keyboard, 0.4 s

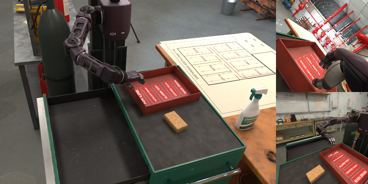R 54 818 1064, 41 90 16, 67 -42 61, 36, tips 13 15 104, 18 63 105, 3 64 106, -10 64 102, -23 66 92. Camera 1876, 5 63 77, 100 -8 0

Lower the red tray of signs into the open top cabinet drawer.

> a2 f3 s2 i3 e3 j5
